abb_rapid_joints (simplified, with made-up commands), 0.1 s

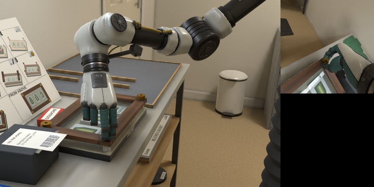R joints 34 34 70 61 -87 -58, 530 -409 72, -1 -1 -100, 64 77 -1, 18, tips 15 30 125, 24 63 126, 7 62 125, -10 43 56, -22 42 51. Torso joints 389. Base. Camera 1056 69 434, -76 -55 -35, -60 80 3
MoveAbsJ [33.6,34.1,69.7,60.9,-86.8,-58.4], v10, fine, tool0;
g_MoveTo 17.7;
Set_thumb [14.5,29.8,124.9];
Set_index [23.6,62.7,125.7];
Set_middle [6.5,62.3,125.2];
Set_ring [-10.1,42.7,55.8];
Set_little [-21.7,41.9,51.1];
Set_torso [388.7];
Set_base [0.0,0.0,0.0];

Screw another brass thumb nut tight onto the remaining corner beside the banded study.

MoveAbsJ [23.0,34.8,84.1,51.0,-74.6,-27.9], v600, fine, tool0;
g_MoveTo 2.7;
Set_thumb [16.7,42.6,121.7];
Set_index [22.1,53.8,123.0];
Set_middle [6.3,58.7,123.6];
Set_ring [-10.2,42.8,55.6];
Set_little [-21.2,41.5,51.4];
Set_base [-0.1,-0.1,0.0];
